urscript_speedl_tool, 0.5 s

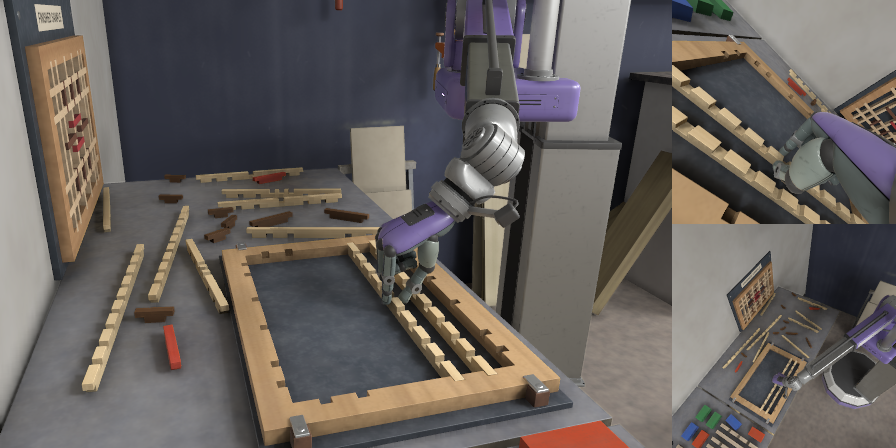R 90 371 730, -9 100 4, -96 -7 -26, 0, tips 15 41 121, 15 67 123, 7 33 71, -8 29 64, -17 31 57. Base. Camera 1202, 0 34 94, 100 0 0

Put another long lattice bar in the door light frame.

speedl(in_tool([-0.115, 0.116, -0.040, 0.03, 0.01, 0.04]), a=5)
rq_move(234)
set_thumb([0.000, -0.019, 0.002])
set_index([0.000, 0.006, 0.000])
set_middle([0.000, 0.003, 0.017])
set_ring([-0.002, 0.000, 0.011])
set_little([-0.001, 0.000, 0.012])
set_base([0.000, 0.000, 0.000])
